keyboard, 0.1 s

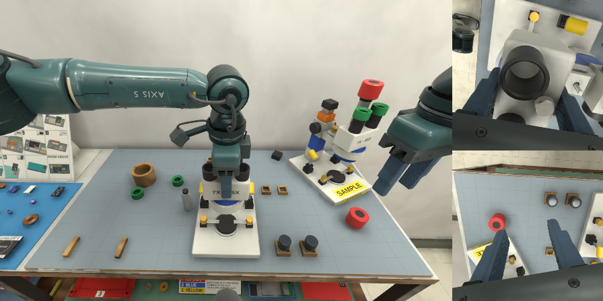R 279 243 228, 0 100 0, -96 0 -27, 46. L 1 322 310, 1 100 3, 1 -3 100, 58. Base. Head 0 38. Camera 1332, 0 61 79, 100 0 0

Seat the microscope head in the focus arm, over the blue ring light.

L> r3 x10
